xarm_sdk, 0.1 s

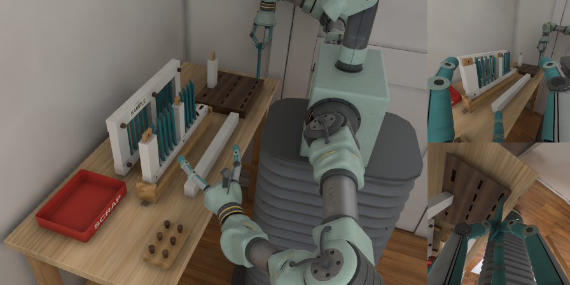R 327 -606 171, 2 15 -99, -100 10 -1, 3, tips 0 -13 145, 6 5 143, -6 5 143. L 320 234 197, 56 -83 6, -74 -46 50, 142, tips 0 82 147, 71 -41 147, -71 -41 147. Base. Camera 124 945 847, 20 -76 -61, -96 -27 2
right.set_servo_cartesian([327.3, -605.5, 171.4, -179.7, 8.5, -95.5])
right.set_gripper_position(17)
right.move_thumb(0.0, -13.0, 145.2)
right.move_index(5.7, 4.8, 143.1)
right.move_middle(-6.1, 4.8, 143.4)
left.set_servo_cartesian([320.5, 233.7, 196.9, 83.3, -59.8, 39.5])
left.set_gripper_position(850)
left.move_thumb(0.0, 82.0, 146.6)
left.move_index(71.1, -41.0, 146.5)
left.move_middle(-71.1, -41.0, 146.5)
base.move(0.0, 0.0, 0.0)

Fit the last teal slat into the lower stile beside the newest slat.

right.set_servo_cartesian([341.3, -572.6, 221.5, -179.7, 8.6, -91.7])
right.set_gripper_position(0)
right.move_thumb(0.0, 0.7, 137.5)
right.move_index(-2.7, -4.6, 136.0)
right.move_middle(3.9, -5.2, 135.4)
left.set_servo_cartesian([320.7, 233.7, 196.8, 83.3, -59.8, 39.6])
base.move(0.0, 0.1, 0.0)
